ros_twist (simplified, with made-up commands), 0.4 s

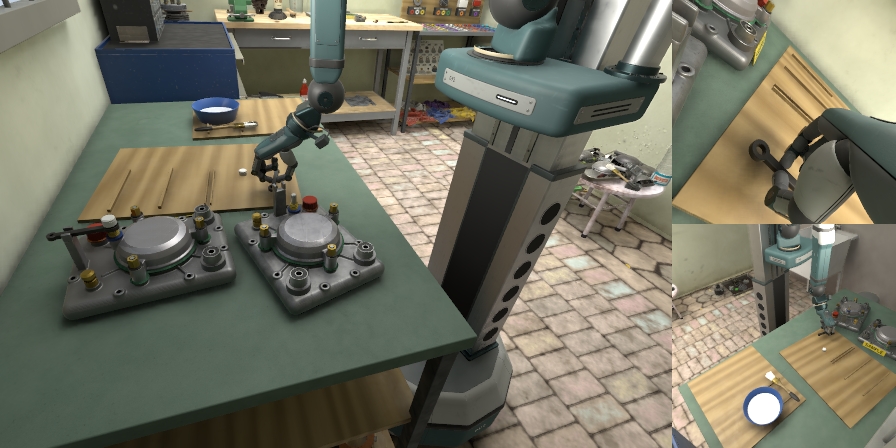R 461 -205 826, -2 -6 -100, 91 -40 0, 0, tips 18 35 106, 19 56 108, 7 45 63. Base. Camera 695 500 1251, -40 -70 -59, -88 47 6

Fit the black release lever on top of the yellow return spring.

twist: {linear: {x: 0.000, y: 0.000, z: 0.071}, angular: {x: 0.00, y: 0.00, z: 0.00}}
gripper: {position: 0.000}
thumb: {thumb_x: 0.000, thumb_y: 0.000, thumb_z: 0.000}
index: {index_x: 0.000, index_y: 0.000, index_z: 0.000}
middle: {middle_x: 0.000, middle_y: 0.000, middle_z: 0.000}
cmd_vel: {linear: {x: 0.000, y: 0.000}, angular: {z: 0.000}}
